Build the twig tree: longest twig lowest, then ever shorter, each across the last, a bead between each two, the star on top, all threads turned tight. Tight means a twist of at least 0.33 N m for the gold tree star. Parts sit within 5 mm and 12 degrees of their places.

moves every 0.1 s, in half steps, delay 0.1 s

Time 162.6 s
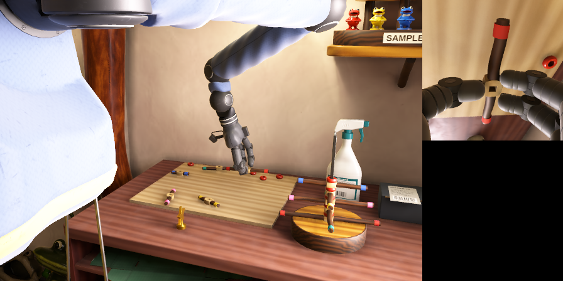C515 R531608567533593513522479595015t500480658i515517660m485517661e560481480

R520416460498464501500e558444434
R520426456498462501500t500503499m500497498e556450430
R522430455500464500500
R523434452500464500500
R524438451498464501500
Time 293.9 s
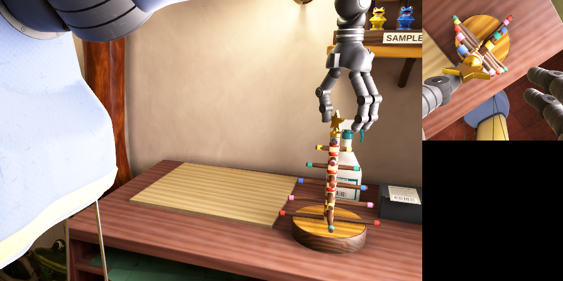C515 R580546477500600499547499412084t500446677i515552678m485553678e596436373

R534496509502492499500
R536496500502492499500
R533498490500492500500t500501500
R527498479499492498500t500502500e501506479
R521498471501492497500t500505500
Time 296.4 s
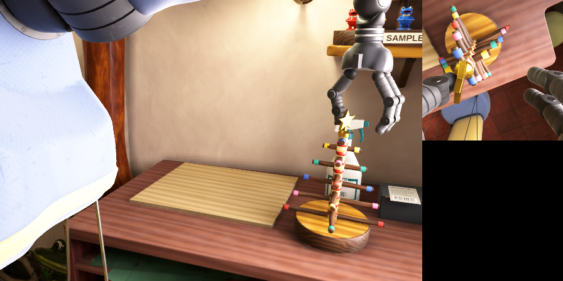C515 R587546471501600500566500425085t500445677i515552678m485553678e597440365

R489498510
R488498508
R490498507
R490496507
R489496505
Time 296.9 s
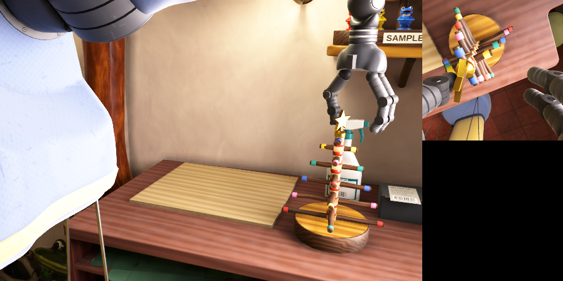C515 R586547474501600500566499425085t500446677i515552678m485553678e597439369

R489498505
R491498505
R493498504
R492498502
R492496502
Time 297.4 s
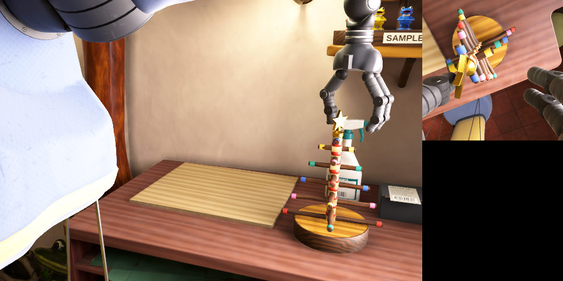C515 R584547476501600500566499425085t500446677i515552678m485553678e597438372

R492496502
R493496504
R491498505
R490498507t500502499e499496507
Rt500500499e499496503
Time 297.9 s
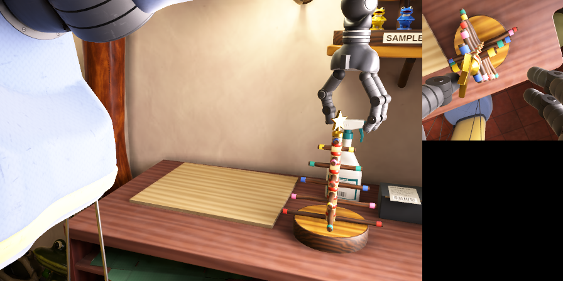C515 R583547478501600499566499425081t500450677i515552678m485553678e597437374

R495496503t500497500
Rt500496500
hold
Rt500498500
R496496500t500509494i500491496m500491496
R494496505501504502500t500512490i500488491m500488491
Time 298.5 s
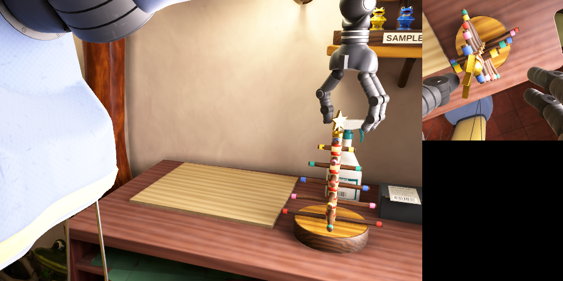C515 R583547478501600500566499425084t500446676i515552678m485553678e596436375

R493498508501506502500t500512489i500487488m500488489
R492498506500506500500t500513487i500487486m500487486
R494498505t500510491i500489490m500489490
R494500505502504499500t500507495i500490495m500489494
R494500505502506499500t500498506i500491499m500491498
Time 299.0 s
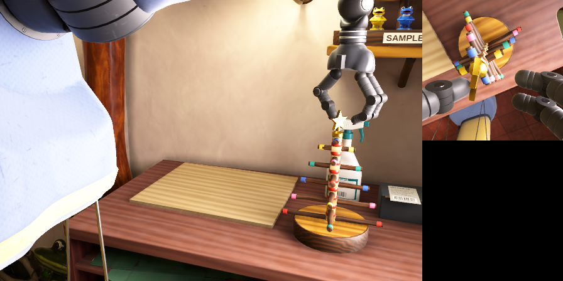C515 R582547480500600500563500423046t500464661i515533662m485533662e596435377

R495500507500506500500t500497507i500501499m500501499
R493500508500506500500t500506503i500494497m500494497
R493502508500506500500t500519489i500488494m500488494
R493502508500506500500t500502493i500497501m500497501
R493502508500506500500t500503496
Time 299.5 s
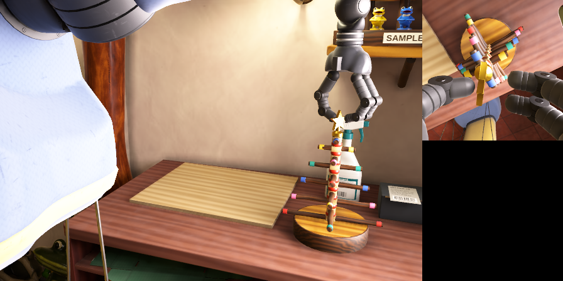C515 R581549483500600500559500419029t500472663i515523658m485523658e596435379

R493502508503504501500t500502498i500502502m500502502
R492504506503504501500t500511496i500495498m500495498
R495502503500504500500t500501500i500501500m500501500
R496500502
Ri500504502m500504502
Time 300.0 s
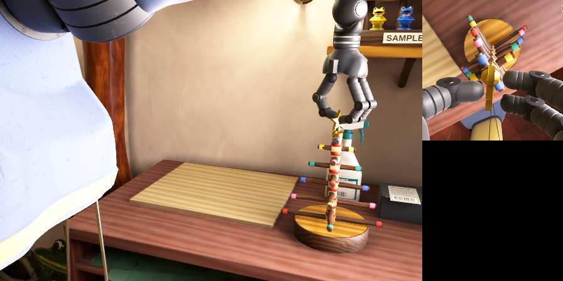C515 R580550485499600500555501417018t500479656i515520658m485520658e596436381

hold
hold
Rt500506500i500495500m500495500
Rt500507500
Ri500495500m500495500
Rt500503500i500495500m500495500
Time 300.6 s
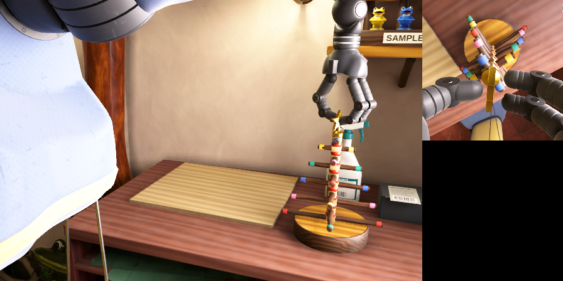C515 R580550485500600500555501416019t500479659i515520660m485521660e596436382

Rt500502500i500495500m500495500
Rt500502500i500495500m500495500
Rt500503500i500495500m500495500
Rt500504500i500495500m500495500
Rt500499500i500495500m500495500
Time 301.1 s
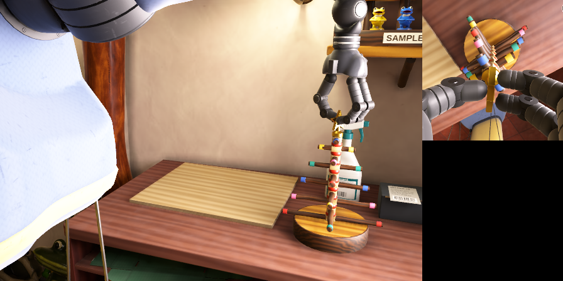C515 R580550485500600500555501416009t500483659i515514660m485514660e596436382

Ri500495500m500495500
Rt500503498i500498499m500498499
Rt500511494i500494496m500494496
R496496500t500517490i500489493m500490493
Rt500518489i500487492m500488492
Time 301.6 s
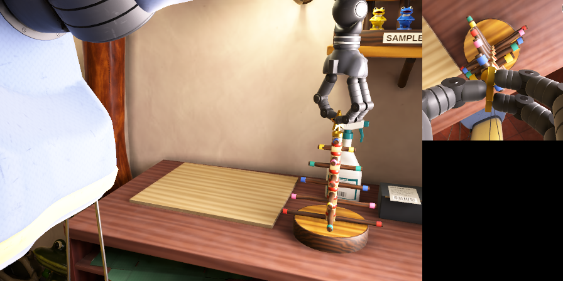C515 R580550485499600500555501416004t500484659i515510660m485510660e596436381

R497496499500502500500i500486492m500487492
R496498497t500517490
R496500497500510500500
R496500497499522498500
R496500497499528498500e501502502
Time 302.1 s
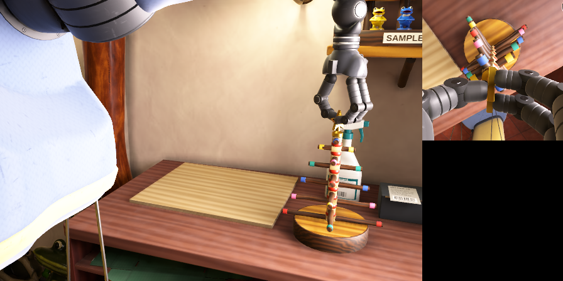C515 R580551485500600500552500414002t500486658i515509660m485510659e596436382

R496500497500530500500
R496500497502532499500
R496500497502532499500
R496500497500524500500
R496500497500512500500
